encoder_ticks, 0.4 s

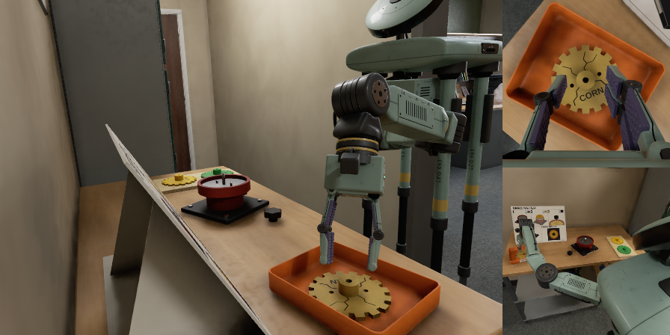R joints -59 97 76 57 -77 -85 151, 870 382 66, 35 21 -92, 52 -85 1, 52. Torso joints 524. Camera 1252 691 317, -55 -80 -22, -81 58 -5
1377,3151,2908,2696,1177,1081,3764,52,524

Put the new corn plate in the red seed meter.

1375,3203,2876,2784,1125,1026,3753,52,524
